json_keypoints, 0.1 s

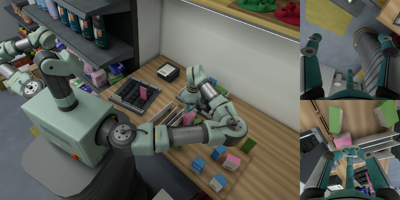R 436 -322 152, 0 -1 -100, -47 88 -1, 1, tips 0 -8 146, 6 2 146, -10 5 147. L 272 400 205, 0 0 -100, 68 -74 0, 142, tips 0 82 147, 71 -41 147, -71 -41 147. Base. Camera -200 -450 929, 57 32 -75, 50 -87 1
{"right": {"points": [436.7, -320.6, 272.4, 441.4, -331.6, 152.5, 431.5, -312.8, 152.3], "thumb": [0.0, -8.5, 145.7], "index": [6.2, 2.0, 145.5], "middle": [-9.5, 5.1, 146.5]}, "left": {"points": [272.3, 400.1, 324.9, 327.3, 340.4, 205.0, 217.6, 459.7, 204.8], "thumb": [0.0, 81.9, 146.6], "index": [71.1, -41.1, 146.5], "middle": [-71.1, -41.1, 146.5]}, "base": [0.0, 0.0, 0.000]}

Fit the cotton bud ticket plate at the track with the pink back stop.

{"right": {"points": [429.5, -264.6, 271.2, 436.7, -271.4, 151.2, 421.2, -258.8, 151.3], "thumb": [0.0, 0.8, 140.7], "index": [-6.6, -3.9, 137.9], "middle": [5.4, -3.5, 137.3]}, "left": {"points": [272.4, 400.2, 324.9, 327.4, 340.5, 204.9, 217.6, 459.8, 204.8], "thumb": [0.0, 82.0, 146.6]}, "base": [0.1, 0.1, 0.000]}
